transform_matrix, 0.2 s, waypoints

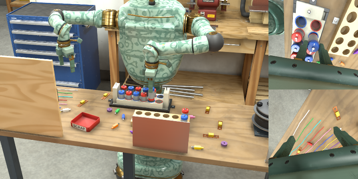R 348 -411 178, 0 0 -100, 62 78 0, 110. L 390 58 115, 0 0 -100, 100 0 0, 31. Base. Camera 1828 294 917, -85 -19 -49, -21 98 -1
right matrix: -0.784 0.620 -0.003 0.348 0.620 0.784 0.002 -0.411 0.003 0.000 -1.000 0.178; gripper: 0.110
left matrix: 0.001 1.000 0.005 0.390 1.000 -0.001 -0.001 0.058 -0.001 0.005 -1.000 0.115; gripper: 0.031
base: 0.000 0.000 0.000

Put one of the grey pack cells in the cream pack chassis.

right matrix: -0.786 0.619 -0.001 0.349 0.619 0.786 -0.002 -0.411 0.000 -0.002 -1.000 0.177
left matrix: 0.002 1.000 0.004 0.390 1.000 -0.002 0.000 0.058 0.000 0.004 -1.000 0.099; gripper: 0.000
